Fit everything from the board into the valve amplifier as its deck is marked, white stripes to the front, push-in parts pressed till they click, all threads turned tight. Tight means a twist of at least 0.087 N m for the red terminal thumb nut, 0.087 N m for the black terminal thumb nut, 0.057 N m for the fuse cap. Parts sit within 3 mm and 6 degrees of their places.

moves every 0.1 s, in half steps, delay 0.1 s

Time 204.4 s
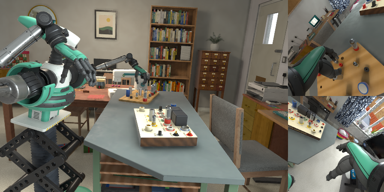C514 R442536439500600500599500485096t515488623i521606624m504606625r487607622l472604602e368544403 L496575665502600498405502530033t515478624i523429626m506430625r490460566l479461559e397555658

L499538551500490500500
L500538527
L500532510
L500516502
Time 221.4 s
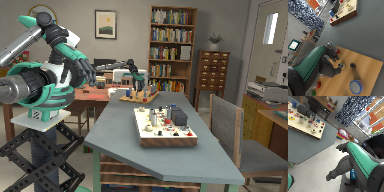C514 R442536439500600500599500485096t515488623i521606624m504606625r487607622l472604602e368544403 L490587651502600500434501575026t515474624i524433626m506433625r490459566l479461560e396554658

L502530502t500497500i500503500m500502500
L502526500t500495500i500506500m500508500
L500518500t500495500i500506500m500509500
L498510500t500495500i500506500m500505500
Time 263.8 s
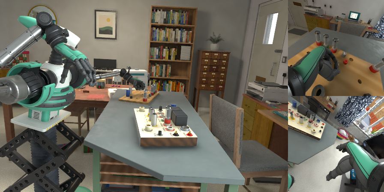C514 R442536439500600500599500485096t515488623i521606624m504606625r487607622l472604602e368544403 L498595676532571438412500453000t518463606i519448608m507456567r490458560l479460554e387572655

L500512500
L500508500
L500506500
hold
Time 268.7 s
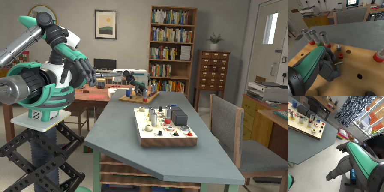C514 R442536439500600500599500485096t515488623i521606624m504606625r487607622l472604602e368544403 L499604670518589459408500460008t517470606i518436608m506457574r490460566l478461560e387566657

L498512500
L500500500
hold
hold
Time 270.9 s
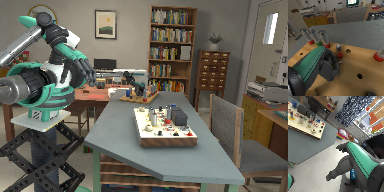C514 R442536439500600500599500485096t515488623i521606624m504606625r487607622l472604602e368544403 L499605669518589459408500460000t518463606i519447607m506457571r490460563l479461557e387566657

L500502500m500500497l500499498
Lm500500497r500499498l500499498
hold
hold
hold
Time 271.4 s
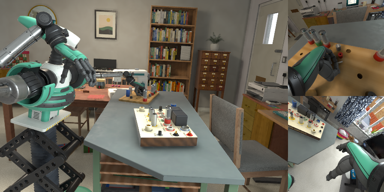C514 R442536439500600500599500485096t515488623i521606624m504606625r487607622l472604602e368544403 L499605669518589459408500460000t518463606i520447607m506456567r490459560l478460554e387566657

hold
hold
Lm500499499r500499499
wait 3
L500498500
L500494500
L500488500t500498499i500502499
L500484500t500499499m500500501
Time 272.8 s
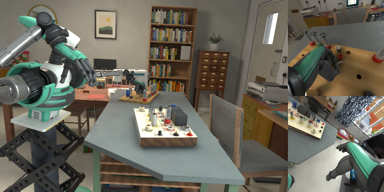C514 R442536439500600500599500485096t515488623i521606624m504606625r487607622l472604602e368544403 L499601669518589459408500460000t518463605i519447608m506456567r490458560l478460554e387565657

L500476498
L498472498504500501500
L498470498510502502500
L498470498514502503500
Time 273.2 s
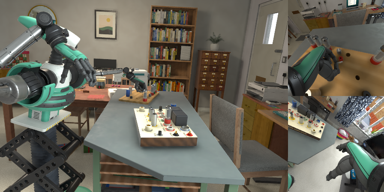C514 R442536439500600500599500485096t515488623i521606624m504606625r487607622l472604602e368544403 L499596669518590461408501460000t518463606i519447608m506456567r490458560l478460555e387564657

L497470495519504506500
L497474495525504508500
L497478493529504507500
L495486493533504510500
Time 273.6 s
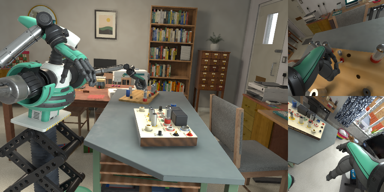C514 R442536439500600500599500485096t515488623i521606624m504606625r487607622l472604602e368544403 L498591669513596475407503462000t518463606i519447608m506456567r490458560l478460555e388562657

L494492490537506510500e506494501
L494496490540508511500e504496501
L494498490544508512500e506492501
L494500488546508513500e508490502
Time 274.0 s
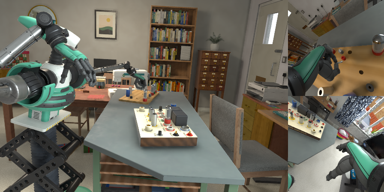C514 R442536439500600500599500485096t515488623i521606624m504606625r487607622l472604602e368544403 L497589668505600502405505468000t518463606i519447608m506456567r490458560l478460555e389560658

L494502488546508513500
L492504490548506513500
L492502490548506513500
L492504488548508513500
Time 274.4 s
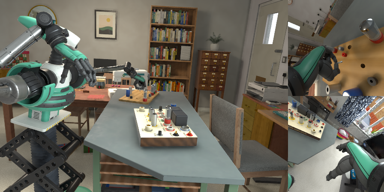C514 R442536439500600500599500485096t515488623i521606624m504606625r487607622l472604602e368544403 L495589667497593537403506475000t518463606i519447608m506456567r490458560l478460555e390558658

L494504490546508513500
L494504490544506512500
L494506492542506512500
L494510492539506511500
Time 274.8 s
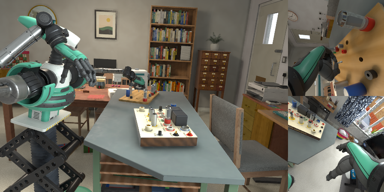C514 R442536439500600500599500485096t515488623i521606624m504606625r487607622l472604602e368544403 L494589666492575566402505482000t518463606i519447608m506456567r490458560l478460555e393555658

L494512492535506510500
L493514494531504509500
L495514497527504508500
L497516497521504507500
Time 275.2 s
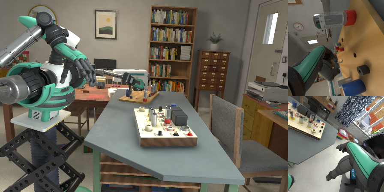C514 R442536439500600500599500485096t515488623i521606624m504606625r487607622l472604602e368544403 L492591666490555583401502487000t518463606i519447608m506456567r490458560l478460555e397553658

L498516498516502504500
L498516500510502502500
L498516500506500501500
L498514500
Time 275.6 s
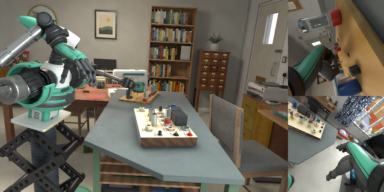C514 R442536439500600500599500485096t515488623i521606624m504606625r487607622l472604602e368544403 L492594666490546588401500489000t518463606i519447608m506456567r490458560l478460555e399553658

L500510500
L500508500
L500506500
L500504500
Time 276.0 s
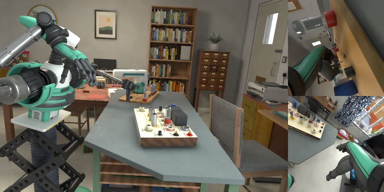C514 R442536439500600500599500485096t515488623i521606624m504606625r487607622l472604602e368544403 L492596665490545589401500488000t518463606i519447608m506456567r490458560l478460555e400553658

hold
hold
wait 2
L500502502499500496500
L500504502499500494500
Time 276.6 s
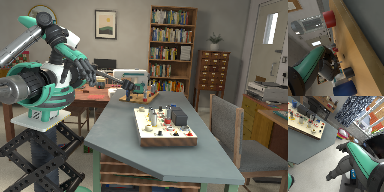C514 R442536439500600500599500485096t515488623i521606624m504606625r487607622l472604602e368544403 L492597666490545589401501488000t518463606i519447608m506456567r490458560l478460555e400553658

L498504500
L498504498
hold
L500500500
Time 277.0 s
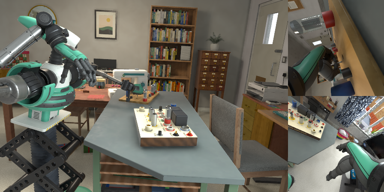C514 R442536439500600500599500485096t515488623i521606624m504606625r487607622l472604602e368544403 L492598665491546588401503488000t517463606i519447608m506456567r490458560l478460555e399553658

hold
hold
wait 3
Lt501498499i500502500
Lt500499500i500501500
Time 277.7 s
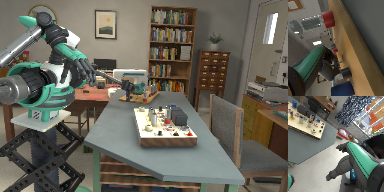C514 R442536439500600500599500485096t515488623i521606624m504606625r487607622l472604602e368544403 L492598666491546588401503488000t517463606i519447608m506456567r490458560l478460555e399553658

Lt500501500i500500499
Li500499499
Lt500502500i500498500
Lt500503500i500497500
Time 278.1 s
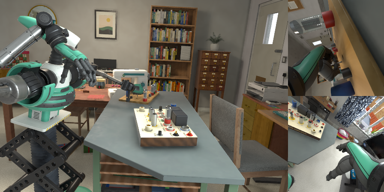C514 R442536439500600500599500485096t515488623i521606624m504606625r487607622l472604602e368544403 L492598666491546588401503488000t517464606i519447608m506456568r490458560l478460555e399553658

Lt500507501i499491500m500500502r500500502l500500502
Lt500507500i499490500l501501503
Lt500504500i499493500m500500502
Li499497500m500501505r500500502l501501503
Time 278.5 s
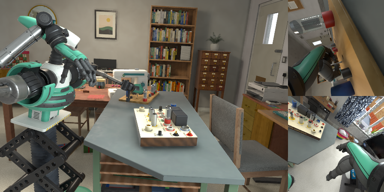C514 R442536439500600500599500485096t515488623i521606624m504606625r487607622l472604602e368544403 L492598666491546588401503488008t517470607i518438608m506456569r490458562l478460556e399553658

Ll500500502
L500498500r500500502
hold
Lr500501501
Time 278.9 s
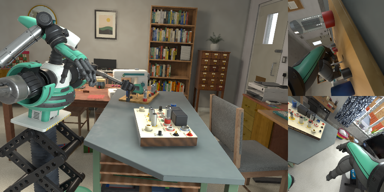C514 R442536439500600500599500485096t515488623i521606624m504606625r487607622l472604602e368544403 L492597666491546589401503488010t517471606i517435608m506457574r490458564l479461559e399553658

hold
Lr500501501
Lr500501501
L500498498
L501496496
L500490490
L502484484
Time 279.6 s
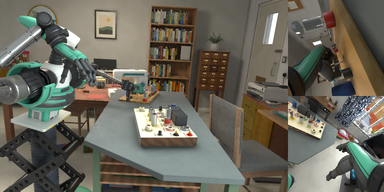C514 R442536439500600500599500485096t515488623i521606624m504606625r487607622l472604602e368544403 L492597665491546588401503488010t518471606i517435608m506457574r490460566l479461559e400553658

L503480480
L501478478
L501478480498502502500
L502480484493506503500
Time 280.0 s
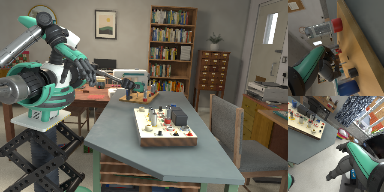C514 R442536439500600500599500485096t515488623i521606624m504606625r487607622l472604602e368544403 L492593661491546588401503488010t518471606i517435608m506457574r490460566l479461559e401552658

L499484494487508503500
L497486503480512506500
L496486507473518510500
L496482509465524510500
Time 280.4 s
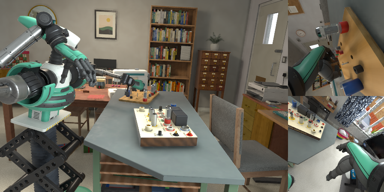C514 R442536439500600500599500485096t515488623i521606624m504606625r487607622l472604602e368544403 L492590660496555583400498496010t517471606i517435608m506457574r490460566l479461559e397553658

L498480510458528511500
L497478512456530514500
L497478514451532516500e474518496
L497478514449532515500
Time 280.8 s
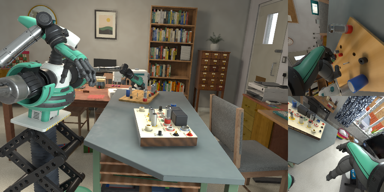C514 R442536439500600500599500485096t515488623i521606624m504606625r487607622l472604602e368544403 L492587661504578563402490518010t517471606i517435608m506457574r490460566l479461559e387555658

L499478514450534513500
L499478512452534514500
L500480510454530514500
L500482510458528513500
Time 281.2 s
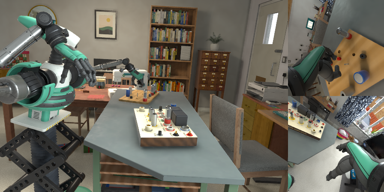C514 R442536439500600500599500485096t515488623i521606624m504606625r487607622l472604602e368544403 L492583663506595530411492545010t517471606i517435608m506457574r490460566l479461559e387556658

L500486508465524510500
L501490506471520510500
L501492506478514507500
L501494504487508505500
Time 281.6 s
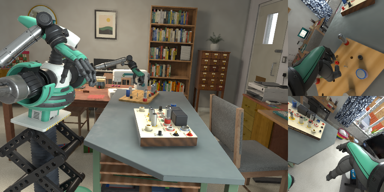C514 R442536439500600500599500485096t515488623i521606624m504606625r487607622l472604602e368544403 L492581664501600504420499560010t517471606i517435608m506457574r490460566l479461559e395553659

L500496502493504503500
hold
hold
hold
Lt500501502i499498503
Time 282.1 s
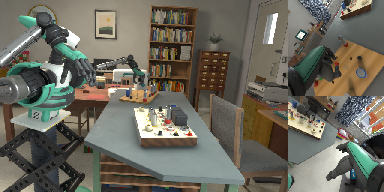C514 R442536439500600500599500485096t515488623i521606624m504606625r487607622l472604602e368544403 L492580664500600500422500562010t517471606i517435608m506457574r490460566l479461559e398552658

Lt501509511i498488513
Lt501523517i497473517
Lt501534514i499465511
Lt499529506i500477503
Lt497519500i501488498
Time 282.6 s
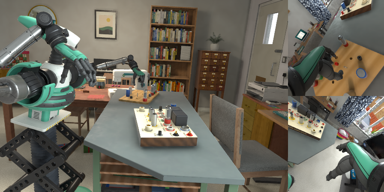C514 R442536439500600500599500485096t515488623i521606624m504606625r487607622l472604602e368544403 L492580664500600500422500562046t519493623i514407626m506457574r490460566l479461559e398552658

hold
hold
Lt499501500
Lt499490501i500505500
L500500500t500484501i500511500
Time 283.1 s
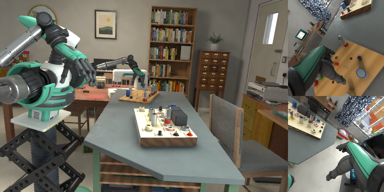C514 R442536439500600500599500485096t515488623i521606624m504606625r487607622l472604602e368544403 L492580664500600500422500562070t516512623i515398625m506457574r490460566l479461559e398552658

L500502500t500487501i500510500
Lt500493499
Lt500495498i500507499
Lt500490500i500511500
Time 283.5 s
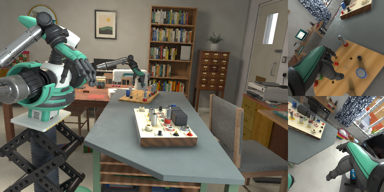C514 R442536439500600500599500485096t515488623i521606624m504606625r487607622l472604602e368544403 L492580664500600500422500562048t515497625i515410626m506457574r490460566l479461559e398552658

Lt500488500i500512500
Lt500488500i500512500
Lt500490500i500512500
Lt500491500i500512500
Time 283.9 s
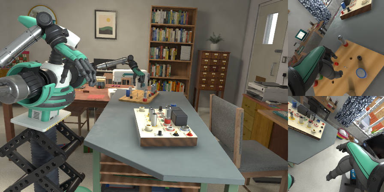C514 R442536439500600500599500485096t515488623i521606624m504606625r487607622l472604602e368544403 L492580664500600500422500562029t515485624i515424626m506457574r490460566l479461559e398552658

Lt500491500i500511500
Lt500490500i500506500
Lt500499499i500504499
Lt500495499i501507498m500500498r500499498l500500498
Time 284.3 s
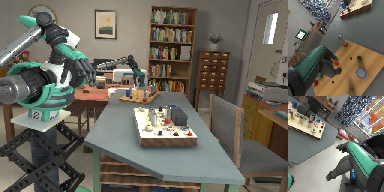C514 R442536439500600500599500485096t515488623i521606624m504606625r487607622l472604602e368544403 L492580664500600500422500562012t515473625i515437626m506457574r490460566l479461559e398552658

Lt500497500i500501500m500499500r499500500l500500501
Lt500498500i500501500l500500501
Lt500496499i500503499m500500498r500500498l500500499
Lt499500500i500499500m500500501r500500501l501500500
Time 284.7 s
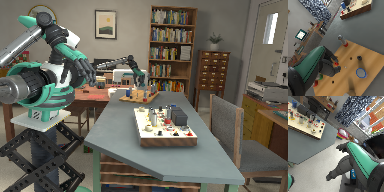C514 R442536439500600500599500485096t515488623i521606624m504606625r487607622l472604602e368544403 L492580664500600500422500562004t515468624i516442624m506456572r490460564l478461559e398552658

Lt500497499i500502499m500501500r501500500l501500499
L500502500t500497500i500502500m500500498r500499498l500500498
L500504500r500500497l500500497
L500506500t500498500m500500497r500500497
L500506500t499502501i499495501m500500502r500500502l500500502
L500508500r500500502l500500502
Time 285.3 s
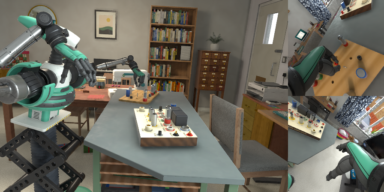C514 R442536439500600500599500485096t515488623i521606624m504606625r487607622l472604602e368544403 L492581664500600500422500562000t515465623i516444624m506456570r490460562l479461556e398552658

L498510500t500502501
L498510500t500501500m500500502r500500502l500500502
L500510500
L500510500
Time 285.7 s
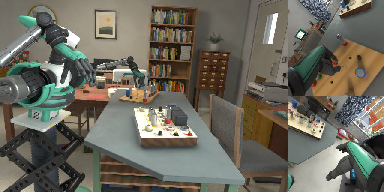C514 R442536439500600500599500485096t515488623i521606624m504606625r487607622l472604602e368544403 L491583664500600500422500562005t515468624i515439625m506456573r490460565l478461559e397553658

L500512500
L500512500
L500512502
L498512502
